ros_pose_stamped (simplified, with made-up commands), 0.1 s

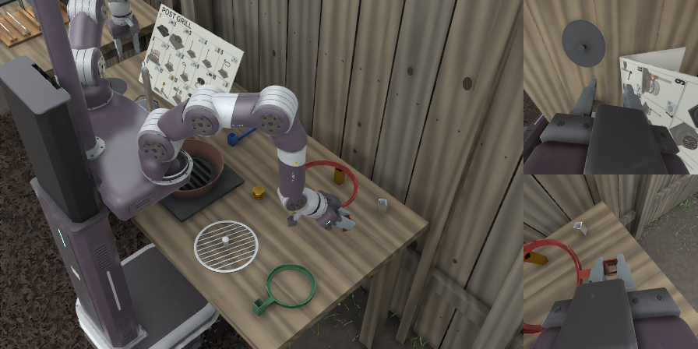R 394 -532 120, 65 -32 -69, -44 -90 0, 24. L 363 490 161, -1 -1 -100, 96 -26 -1, 50. Base. Camera -490 -1172 1427, 46 51 -73, 74 -67 0
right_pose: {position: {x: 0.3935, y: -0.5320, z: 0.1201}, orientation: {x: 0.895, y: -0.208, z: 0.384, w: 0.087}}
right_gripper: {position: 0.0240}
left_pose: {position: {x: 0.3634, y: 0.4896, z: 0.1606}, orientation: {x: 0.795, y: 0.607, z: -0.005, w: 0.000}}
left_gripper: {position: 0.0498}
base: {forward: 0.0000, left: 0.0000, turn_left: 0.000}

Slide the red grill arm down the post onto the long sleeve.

right_pose: {position: {x: 0.3852, y: -0.5220, z: 0.1342}, orientation: {x: 0.878, y: -0.273, z: 0.377, w: 0.108}}
right_gripper: {position: 0.0000}
left_pose: {position: {x: 0.3631, y: 0.4898, z: 0.1600}, orientation: {x: 0.795, y: 0.607, z: -0.005, w: 0.000}}
